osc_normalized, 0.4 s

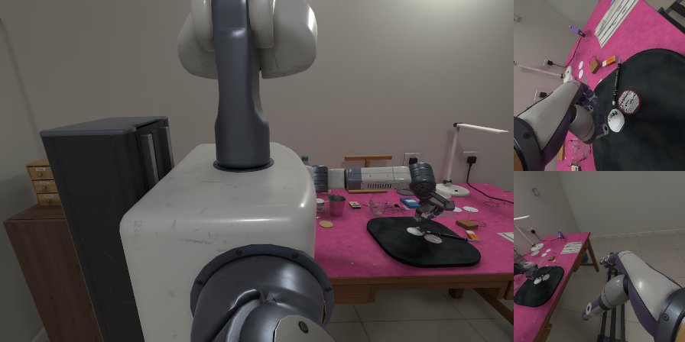R 508 -66 305, 10 74 -67, 99 -11 2, 96, tips 15 -12 123, 21 106 124, 4 106 125, -13 107 122, -28 104 102. L 656 467 75, -7 31 -95, -97 -25 -1, 9, tips 18 -30 107, 18 -64 108, 6 -44 74, -10 -40 66, -21 -39 60. Base. Camera 70 -315 533, -1 95 -32, 100 0 -3

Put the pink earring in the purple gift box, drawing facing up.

[0.000, 0.000, 0.000, 0.000, 0.000, 0.000, -1.00, 0.000, 0.000, 0.000, 0.000, 0.000, 0.000, 0.000, 0.000, 0.000, 0.000, 0.000, 0.000, 0.000, 0.000, 0.000, 0.002, 0.011, -0.025, 0.000, 0.000, 0.000, 0.84, 0.000, -0.008, 0.000, 0.000, 0.000, 0.000, 0.000, 0.000, 0.000, 0.000, 0.000, 0.000, 0.000, 0.000, 0.000, 0.000, 0.000, 0.000]
